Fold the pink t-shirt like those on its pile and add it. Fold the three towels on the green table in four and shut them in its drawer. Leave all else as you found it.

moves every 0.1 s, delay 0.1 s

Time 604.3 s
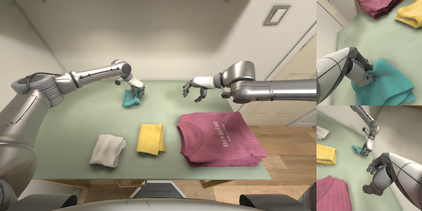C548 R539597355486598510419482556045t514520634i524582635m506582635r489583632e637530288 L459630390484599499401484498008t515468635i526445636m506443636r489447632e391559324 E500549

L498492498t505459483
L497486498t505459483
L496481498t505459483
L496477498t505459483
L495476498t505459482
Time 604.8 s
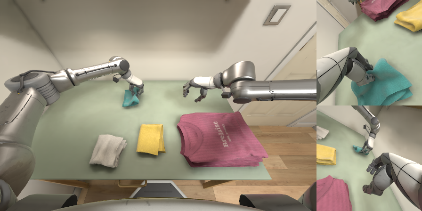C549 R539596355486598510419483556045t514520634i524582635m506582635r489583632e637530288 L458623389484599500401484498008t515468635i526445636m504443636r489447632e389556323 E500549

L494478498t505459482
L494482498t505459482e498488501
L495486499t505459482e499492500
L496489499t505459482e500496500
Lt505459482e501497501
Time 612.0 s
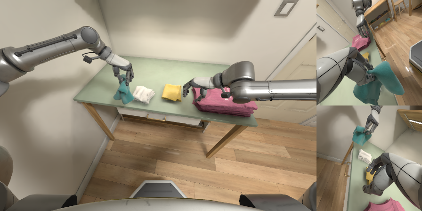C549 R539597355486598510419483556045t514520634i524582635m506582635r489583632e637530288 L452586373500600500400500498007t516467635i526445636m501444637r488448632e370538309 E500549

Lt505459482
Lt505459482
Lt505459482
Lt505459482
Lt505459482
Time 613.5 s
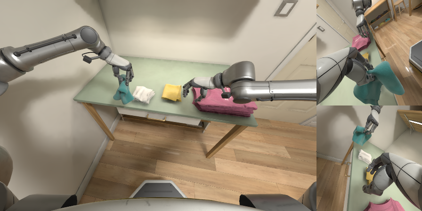C549 R539597355486598510419483556045t514520634i524582635m506582635r489583632e637530288 L452585373500600500400500498007t516467635i526445636m501444637r488448632e370538309 E500549

Rt500501500i500499500m500499500r500498500 Lt505459482
R497501501501501501500t501504500i500496500m500495500r500495500 Lt505459482
R494502503503503503500i500495500 Lt505459482
R491504505506505506500i500499500m500499500 Lt505459482
R488506505508507508500t501512498i500494499m500498499 Lt505459482
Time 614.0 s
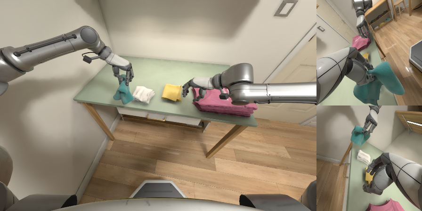C549 R537597357483598513421479558038t514524634i524578635m506577635r489578632e637532288 L452585373500600500400500498007t516467635i526445636m501444637r488448632e370538309 E500549

R486508505508508509500t500501500i500499500m500499500 Lt505459482
R484509504509509510500t500504500i500496500m500497500 Lt505459482
R483510503510509510500t499495501i500502500m500500501 Lt505459482
R482511501510510510500i500501500 Lt505459482
R482511500510510511500m500501500 Lt505459482
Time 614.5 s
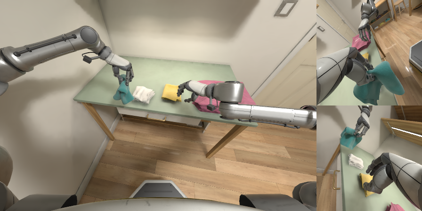C549 R528602360470590533438456564033t515526634i525576635m506576636r489578632e636565286 L452585373500600500400500498007t516467635i526445636m501444637r488448632e370538309 E500549

R482512499511510511500 Lt505459482
R482513497511510508500 Lt505459482
R481513494510512506500 Lt505459482
R479513490510513505500e463566482 Lt505459482
R478514487510513505500e458563477 Lt505459482
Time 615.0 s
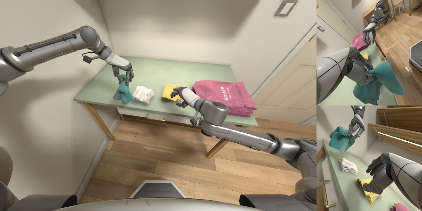C549 R518608359467577554458437565035t514525634i525576635m506577635r489578632e623601277 L452585373500600500400500498007t516467635i526445636m501444637r488448632e370538309 E500549

R479515484510513504500e454560472 Lt505459482
R479515482510514504500e451556467 Lt505459482
R478516482510514504500 Lt505459482
R478517483510513504500 Lt505459482
R478520485509513504500 Lt505459482
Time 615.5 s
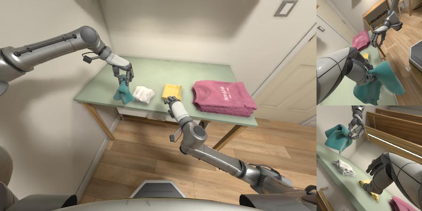C548 R507616352477564573479423560035t514525634i525576635m506577635r489578632e598629260 L452585373500600500400500498007t516467635i526445636m501444637r488448632e370538310 E500549

R478522487509513504500e452527469 Lt505459482
R478525490507514503500e454521478 Lt505459482
R478528492505515501500e454516485 Lt505459482
R477532493504516500500e453512489 Lt505459482
R477535494503516500500e454509493 Lt505459482
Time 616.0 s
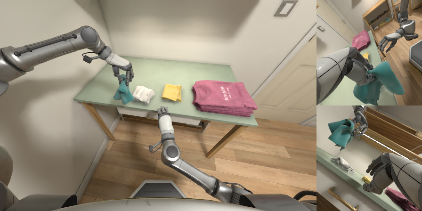C548 R497629347496554584497416554035t514525634i525576635m506577635r489578632e574639248 L452585373500600500400500498007t516467635i526445636m501444637r488448632e370538310 E500549

R480535495503514500500 Lt505459482
R482533496502512500500 Lt505459482
R486526497502510500500 Lt505459482
R490519498501507500500 Lt505459482
R496510499500504500500 Lt505459482
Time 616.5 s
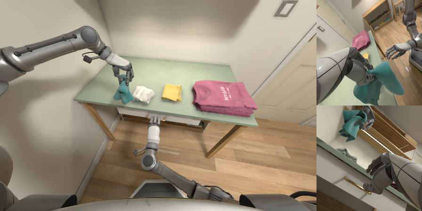C548 R489645346514549586508413549035t514525634i525576635m506577635r489578632e556641247 L452585373500600500400500498007t516467635i526445636m501444637r488448632e370538310 E500549

Lt505459482
R501500499 Lt505459482
Lt505459482
Lt505459482
Lt505459482
R501499500 Lt505459482
R502499500 Lt505459482
Lt505459482
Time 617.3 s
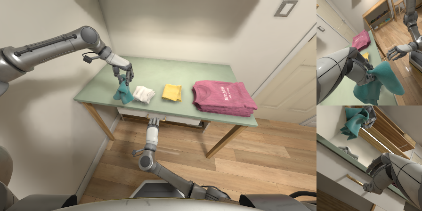C548 R488646346515550585509413549035t514525634i525576635m506577635r489578632e555641247 L453585373500600500400500498007t516467635i526445636m501444637r488448632e370538310 E500549

Lt505459482
Lt505459482
Lt505459482
R501500501 Lt505459482
R502502504 Lt505459482
R502505508 Lt505459482
R503508512 Lt505459482
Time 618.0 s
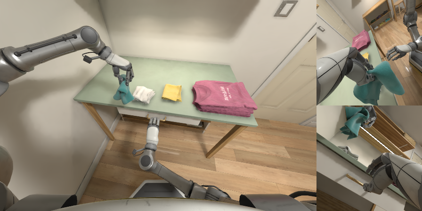C548 R489646347515550585509413549035t514525634i525576635m506577635r489578632e555641248 L452585373500600500400500498007t516467635i526445636m501444637r488448632e370538310 E500549

R503509515 Lt505459482
R503510517 Lt505459482
R503510517 Lt505459482
R503509515 Lt505459482
R503508512 Lt505459482
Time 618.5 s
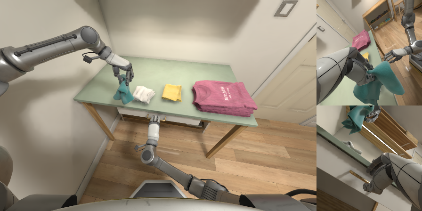C548 R490652356515550585509413549035t514525634i525576635m506577635r489578632e554640255 L452585373500600500400500498007t516467635i526445636m501444637r488448632e370538310 E500549

R502505509 Lt505459482
R502503506 Lt505459482
R501501503 Lt505459482
Lt505459482
Lt505459482
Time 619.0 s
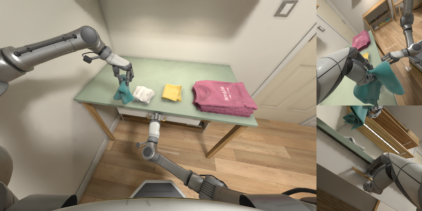C548 R491654360515550585509413549035t514525634i525576635m506576635r489578632e554640257 L452585373500600500400500498007t516467635i526445636m501444637r488448632e370538310 E500549

R501499499 Lt505459482
Rt500502500i500498500m500497500r500497500 Lt505459482
Rt501504500i500496500m500495500r500494500 Lt505459482
Lt505459482
Rt501504500i500496500m500495500r500494500 Lt505459482
Rt500503500i500496500m500495500r500494500 Lt505459482
Rt500503500i500496500m500495500r500494500 Lt505459482
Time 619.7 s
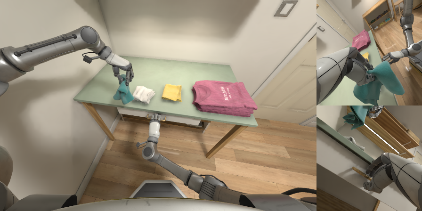C548 R491654360515550585509413549025t515530634i525572635m506570635r489570632e554640257 L452585373500600500400500498007t516467635i526445636m501444637r488448632e370538310 E500549

Rt500503500i500496500m500495500r500494500 Lt505459482
Rt501503500i500496500m500495500r500494500 Lt505459482
Rt501503500i500496500m500495500r500494500 Lt505459482
Rt501504500i500496500m500495500r500494500 Lt505459482
Ri500496500m500495500r500499499 Lt505459482
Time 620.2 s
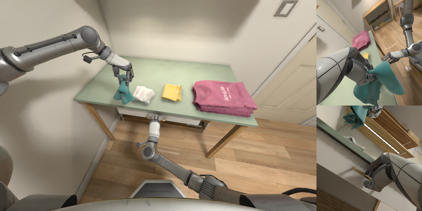C548 R491654360515550585509413549012t516535634i525565635m506562635r489562632e554640257 L452585373500600500400500498007t516467635i526445636m501444637r488448632e370538310 E500549

Rt501504500i500496500m500495500 Lt505459482
Rt501504500i500496500m500499499 Lt505459482
Ri500495500m500500499 Lt505459482
Rt501504500i500495500 Lt505459482
Rt500502499i500498499m500498499 Lt505459482
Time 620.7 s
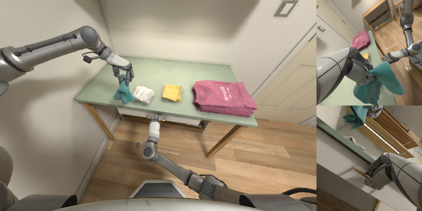C548 R491655360515550585509413549005t517539634i525560636m506561636r489562631e554640257 L452585373500600500400500498007t516467635i526445636m501444637r488448632e370538310 E500549

Rt501514495i498492496m500494497r500498499 Lt505459482
Rt503526489i497485493m499490496r500496499 Lt505459482
Rt504532485i497482492m499489495r500495498 Lt505459482
Rt503530485 Lt505459482
Rt503529486r500495498 Lt505459482
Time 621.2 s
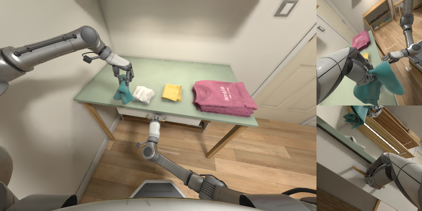C549 R491655360515550585509414550000t518544633i525556634m506555634r489560630e554639257 L452585373500600500400500498007t516467635i526445636m501444637r488448632e370538309 E500549

Rt502527487m500495498 Lt505459482
Rt502527487i496485493 Lt505459482
Rt502528486 Lt505459482
Rt502529486m500495498 Lt505459482
Rt502529486 Lt505459482
Rt502529486m500495497 Lt505459482
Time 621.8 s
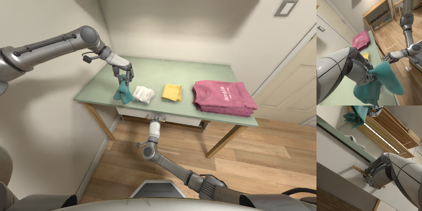C549 R491656360516550585509414549000t518545632i529553633m506552633r489557630e554639257 L452585372500600500400500498007t516467635i526445636m501444637r488448632e370538309 E500549

Rt502529486 Lt505459482
Rt503529486 Lt505459482
Rt503529486i492486494 Lt505459482
Rt503529486 Lt505459482
Rt503529486i492486493 Lt505459482
Rt503529485i492485492 Lt505459482
Rt503529486 Lt505459482
Rt503530485m499495497 Lt505459482
R499495497t503529485 Lt505459482
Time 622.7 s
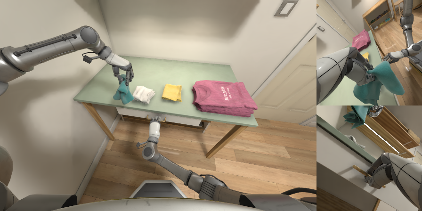C549 R491656359515550585509414549000t518545633i522554634m506552633r489557630e554639257 L452585372500600500400500498007t516467635i526445636m501444637r488448632e370538309 E500549

R499495494t503530485 Lt505459482
R498495490t503530485 Lt505459482
R498495486t503530485 Lt505459482
R497496484t503530485 Lt505459482
R497496482t502530485m501494497 Lt505459482
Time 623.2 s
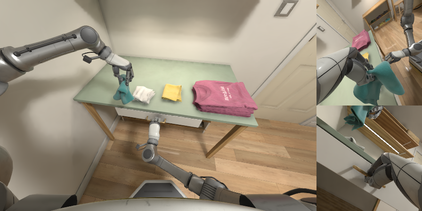C549 R490656355515550585508413549000t518545633i522554634m505552633r489557630e554640254 L452585372500600500400500498007t516467635i526445636m501444637r488448632e370538309 E500549

R497496481t502529485 Lt505459482
R497496481t502529486m500494497 Lt505459482
R497496481t502529485m499495497r500499500 Lt505459482
R497497481t502529485 Lt505459482
R497497481t502529485r500498500 Lt505459482
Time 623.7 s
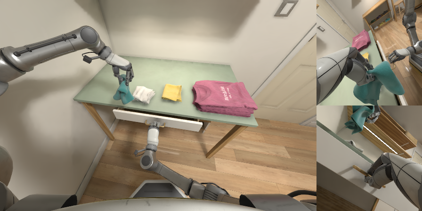C549 R489656348515550585508413549000t518545633i522554634m506551633r489558630e554641250 L452585372500600500400500498007t516467635i526445636m501444637r488448632e370538309 E500549

R497497481t502529486 Lt505459482
R498497482t502529486r500497499 Lt505459482
R498497484t501529486 Lt505459482
R498497486t501529486 Lt505459482
R499497489t501529486 Lt505459482
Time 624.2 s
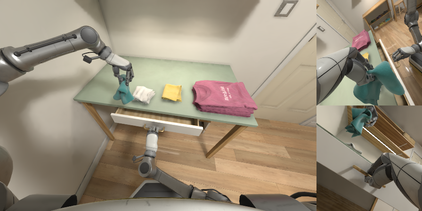C549 R487656340515550585508413549000t518545633i522554634m506552633r489557630e555641244 L452585373500600500400500498007t516467635i526445636m501444637r488448632e370538310 E500549

R500498492t501529485 Lt505459482
R500498495t501529485 Lt505459482
Rt501529485 Lt505459482
Rt501529486 Lt505459482
Rt501529486 Lt505459482
R500497496t501529486 Lt505459482
R500497493t501529486r500497499 Lt505459482
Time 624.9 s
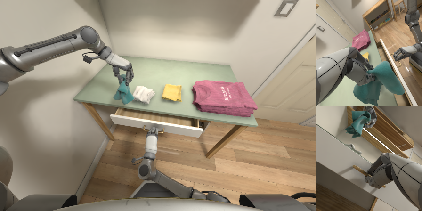C549 R487656338515550585508413549000t518545633i522554634m506552633r489557630e555641243 L453585373500600500400500498007t516467635i526445636m501444637r488448632e370538310 E500549

R499497490t501529485 Lt505459482
R499497487t501529485 Lt505459482
R498497484t500529485 Lt505459482
R498498482t500529485 Lt505459482
R498498481t500529486 Lt505459482
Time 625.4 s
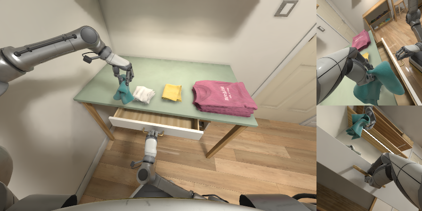C549 R486656332515550585508413549000t518546633i522555634m506552633r489557630e555642239 L453585373500600500400500498007t516467635i526445636m501444637r488448632e370538310 E500549

R498497481t500528486i499483492 Lt505459482
R498497481t500528486r500497499 Lt505459482
R497498481t500529486 Lt505459482
R497498481t500529486 Lt505459482
R497497481t500529486r500496499 Lt505459482
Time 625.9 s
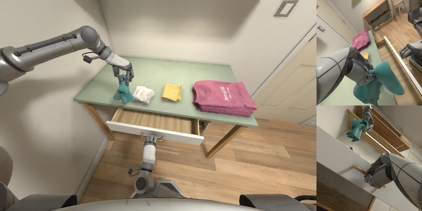C548 R484656323515550585509413549000t518546633i523555634m506552633r489556631e554642234 L453585373500600500400500498007t516467635i526445636m501444637r488448632e370538310 E500549

R498498481t500529486 Lt505459482
R498498481t500529486m499494497r500496498 Lt505459482
R497498481t500529486r500495498 Lt505459482
R497498481t499529486 Lt505459482
R498497481t499529486 Lt505459482
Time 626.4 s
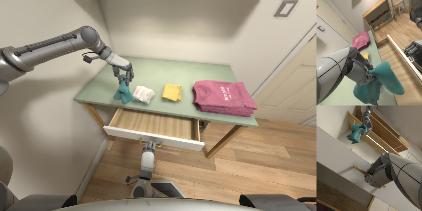C548 R483656315515550585508413549000t518546633i523555634m505551633r488556631e554641228 L453585373500600500400500498007t516467635i526445636m501444637r488448632e370538310 E500549

R498498481t499529486 Lt505459482
R498498481t499529485 Lt505459482
R498498481t499529485 Lt505459482
R498498482t499529486 Lt505459482
R497498481t498529486 Lt505459482
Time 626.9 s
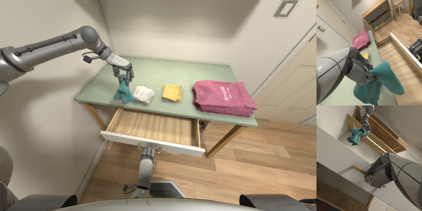C548 R482656306515550585508413549000t518546633i523555634m505551633r488555631e554641223 L453585373500600500400500498007t516467635i526445636m501444637r488448632e370538310 E500549

R498498481t498529486 Lt505459482
R498498483t498529486 Lt505459482
R498498486t498529486 Lt505459482
R499498489t498529486 Lt505459482
R500498492t498528486 Lt505459482
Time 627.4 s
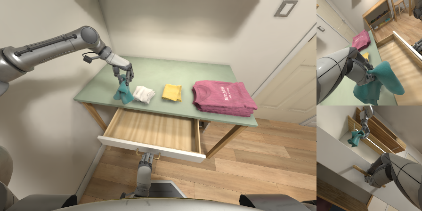C548 R480656299515550585508413549000t518546633i523555634m505551633r488555631e553640219 L453585373500600500400500498007t516467635i526445636m501444637r488448632e370538310 E500549

Rt497528486 Lt505459482
Rt497528486 Lt505459482
Rt497528486 Lt505459482
Rt497528486 Lt505459482
Rt497528486 L501499496t505459482
Rt496528486m500494497 L501499490500502501500t505459482
Rt496528486 L501499482500504501500t505459482
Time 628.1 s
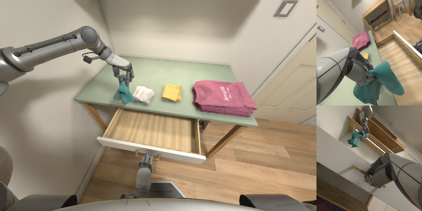C548 R480656298515550585508413549000t518546633i523555634m505551633r488555631e554640219 L453586371499600500400499499007t516467635i526445636m501444637r488448632e370538309 E500549

Rt496528486m500494496 L502500475500505502500t505459482
Rt496528486 L503502470500506502500t505459482
Rt496528486m501494496 L503503469500508502500t505459482
Rt496528486 L503505469500508502500t505459482
Rt495528486 L504507470500507503500t505459482
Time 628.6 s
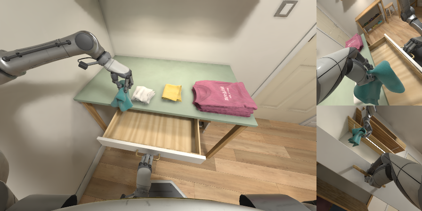C548 R480656299515550585508413549000t518546633i523555634m507551633r488555631e554640219 L453587357496600501401496511007t516467635i526445636m501444637r488448631e366538305 E500549

Rt495528486m499495498 L505510471500505503500t505459482e495498494
Rt495528486 L507515472t505459482
Rt495528486m499495497 L508520474500501502500t505459482
Rt495528486i497482492 L509524477500500503500t505459482
Rt495528486 L511527482500500503500t505459482
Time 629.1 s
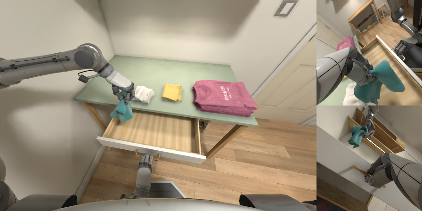C548 R480655299515550585508413549000t518546633i524554635m506550633r488555631e554640219 L456596344491600502402491515007t516467635i526445636m501444637r488448631e364539303 E500549

Rt495528486 L512527488500500503500t505459482
Rt495529485m499495497r501496498 L512527493t505459482
Rt495529485 L512527495501500502500t505459482
R500498498t495529485 L512527496501501503500t505459482
Rt494528486r500497499 L512525497501501503500t505459482
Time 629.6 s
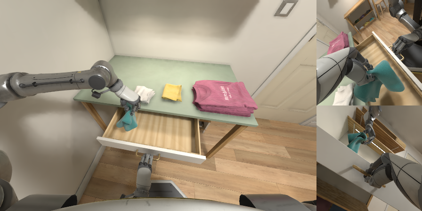C548 R480655299515550585509413549000t518546633i526554635m505550633r489554630e554640219 L461610340488599502402487515007t516467635i526445636m501444637r488449631e366546306 E500549

Rt494528486 L511522498501500502500t505459482
Rt494528486 L509517498t505458482
Rt494528486 L506510498t505458482
Rt494528486i494482491 L503504498t505458482
Rt494528486 L501500499t505459482
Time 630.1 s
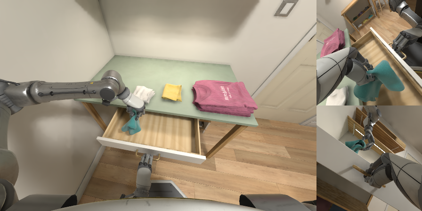C548 R480655299515550585509413549000t518546633i526554635m505550633r489554631e553640219 L465619340485599502402485515007t516467635i526445636m501444637r488449631e370554309 E500549

Rt494528486 L501499499500501501500t505459482
Rt494528486 Lt505459482
Rt494528486 Lt505459482
Rt494528486 Lt505459482
Rt494528486 Lt505459482
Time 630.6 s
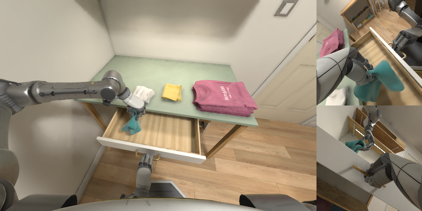C548 R480655299515550585509413549000t518546633i525554635m505550633r489554631e553640219 L465619340485599502402485516007t516467635i526445636m501444637r488449631e371554309 E500549

Rt494528486m500495497 L502498499t505459482
Rt494528486 Lt505459482
Rt493528486i495481490 Lt505459482
Rt493528486 Lt505459482
Rt493528486 Lt505459482
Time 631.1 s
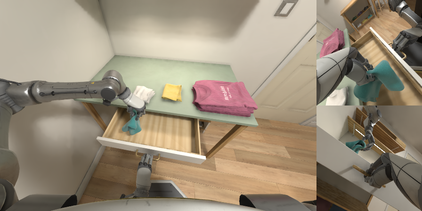C548 R480655299515550585509413549000t518546633i525554635m505550632r489554631e553640219 L466619340485599502402485516007t516467635i526445636m501444637r488449631e371553310 E500549

Rt493528486m501495497 Lt505459482
Rt493528486 Lt505459482
Rt493528486 Lt505459482
Rt493528486 Lt505459482
Rt493528486 Lt505459482
Rt493528486 Lt505459482
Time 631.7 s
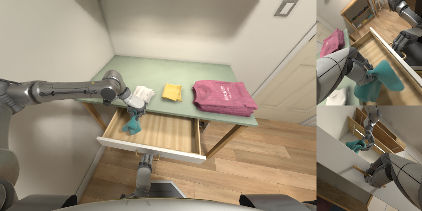C548 R480655299515550585509413549000t518546633i525553635m506550632r489554631e553640219 L466619340485599502402485516007t516467635i526445636m501444637r488449631e371553310 E500549

Rt493528486 Lt505459482
Rt493528486 Lt505459482
Rt493528486 Lt505459482
Rt493528486 Lt505459482
Rt493528486 Lt505459482
Rt493528486 Lt505459482
Rt493528486 Lt505459482
Rt493528486 Lt505459482
Rt493528486 Lt505459482
Rt492528486 Lt505459482
Rt492528486 Lt505459482
Rt492528486 Lt505459482
Rt492528487i495481490 L502500499t505459482
Rt492528487 L505503498t505459482
Rt492528487 L509507497t505459482
Rt492528486 L513510496t505459482
Rt492528486 L516512496t505459482
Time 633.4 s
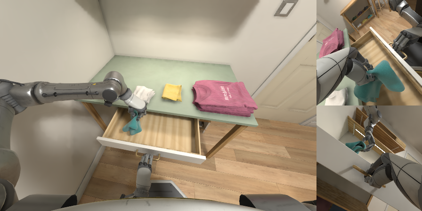C548 R480655299515550585509413549000t518545633i524554635m506550632r489554631e553640219 L468622340485599502402485516007t516467635i526445636m501444637r488449631e373556311 E500549

Rt504532484 L518513496t505459482e514511509
Rt504531484 L520514496t505459482e514512509
Rt503531485 L520514495t505459482e515512509
Rt503531485 L521513495t505459482e515515508
Rt503531485 L521511495t505458482e517515508
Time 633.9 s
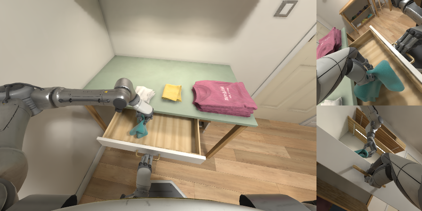C548 R480656299515550585509413549000t518546633i524554635m506550632r489554631e553640219 L476629338484599502402484516007t516467635i526445636m501444637r488449631e379562315 E500549

Rt503531484 L522511495t505458482e517514508
Rt503531484 L522511495t505459482
Rt503531484 L522511495t505459482
Rt503531484 L522510495t505459482
Rt503531484 L522510495t505459482
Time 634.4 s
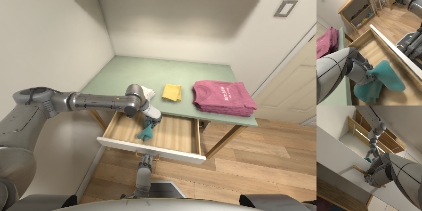C548 R480656299515550585509413549000t518546633i524554635m506550632r489554631e553640219 L488636336484599502402484516007t516467635i526445636m501444637r488449631e390571320 E500549

Rt503531484 L522510495t505459482
Rt503531484 L522510495t505459482
Rt503531484r500498499 L523510495t505459482
Rt503531484 L523509495t505459482
Rt503531484 L522509495t505459482
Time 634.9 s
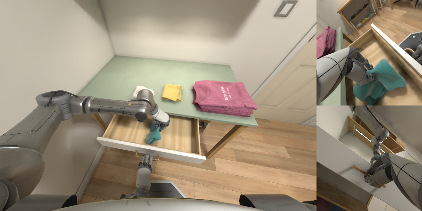C548 R480656299515550585509413549000t518546633i524554635m506550632r489554631e553640219 L500642334484599502402484516007t516467635i526445636m501444637r488449631e400577323 E500549

Rt503531484 L522509495t505459482
Rt503531484 L523509495t505459482
Rt503531484 L523508495t505459482
Rt503531484 L523507495501500499500t505459482
Rt502531484 L523507494t505459482
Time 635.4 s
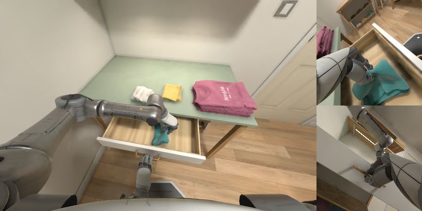C548 R480656299515550585509413549000t518546633i524554635m506550632r489554631e553640219 L512647332484599502402484516007t516467635i526445636m501444637r488449631e411583324 E500549

Rt502531484 L523507495500500498500t505459482
Rt502531484 L522507495t505459482
Rt502531484 L520506495t505459482
Rt502531484 L517504495500501499500t505459482
Rt502531484 L512503497t505459482
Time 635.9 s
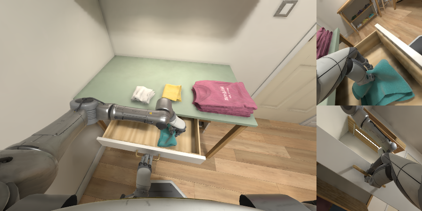C548 R480656299515550585509413549000t518546633i524554635m506550632r489554631e553640219 L523651330486599502402486515007t516467635i526445636m501444637r488449631e420588324 E500549

Rt502531484 L508501498501500499500t505459482
Rt502531484 L504500498t505459482
Rt502531484 Lt505459482
Rt502531484 Lt505459482
Rt502531484r500498500 Lt505459482
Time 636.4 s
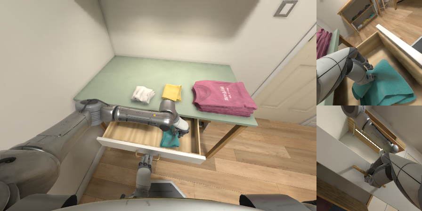C548 R480656299515550585509413549000t518546633i524554635m506550632r489554631e553640219 L526652329488599502402487515007t516467635i526445636m501444637r488449631e422589324 E500549

Rt502531484 L501500500t505459482
Rt502531484 L504501499500500499500t505459482
Rt502531484r500497499 L507502499t505459482
Rt502531484 L511504498499501498500t505459482
Rt502531484 L514506498499501498500t505459482
Rt502531484 L515506498500500497500t505459482
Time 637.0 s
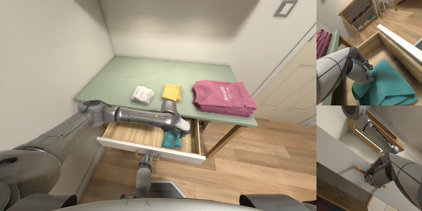C548 R480656299515550585509413549000t518546633i524554635m506550632r489554631e553640219 L530654329490599501402490516007t516467635i526445636m501444637r488449631e425591323 E500549

Rt502531484 L515505498500500497500t505459482
Rt502531484 L514505498500500497500t505459482
Rt502531484 L512504498t505459482
Rt502531484 L509503498500500498500t505459482
Rt502531484 L506502499t505459482
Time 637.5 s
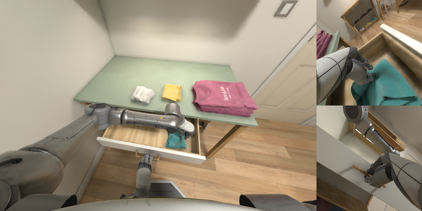C548 R480656299515550585509413549000t518546633i524554635m506550632r489554631e553640219 L537657329494600501401494516007t516467635i526445636m501444637r488448631e430594322 E500549

Rt502531484 Lt505459482
Rt502531484 Lt505459482
Rt502531484 Lt505459482
Rt502531484 Lt505459482
Rt502531484 Lt505461483i493521490m504512493r500499500
Rt502531484 L500500499t503476491i497508496m504503496r500492501
Rt502531484 Lt500497498i499489500m504488499r500482501
Rt502531484 Lt499508499i500481499m502482498r500480501
